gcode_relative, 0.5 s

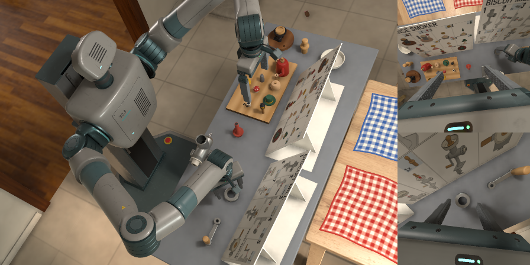R 538 -88 850, 0 -1 -100, -63 -78 1, 80. L 543 201 1169, 0 0 -100, 0 -100 0, 128. Base. Camera 925 -473 2275, -37 34 -86, 87 46 -19

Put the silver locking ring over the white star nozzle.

T1 G91 G1 X-0.3 Y1.4 Z-9.0 A-0.2 B0.1 C0.1 S79.9
T2 G91 G1 X-0.1 Y-0.3 Z0.1
